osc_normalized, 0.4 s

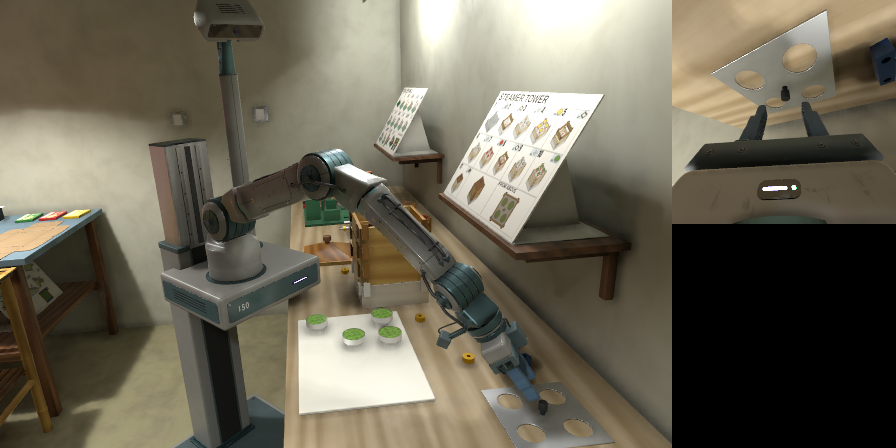R 833 73 68, 52 25 -82, -42 91 0, 50. Base. Camera 1078 -683 615, -65 70 -29, 74 67 -6

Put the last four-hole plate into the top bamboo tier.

[0.119, 0.074, -0.212, 0.014, -0.003, -0.021, 0.09, 0.000, 0.000, 0.000]
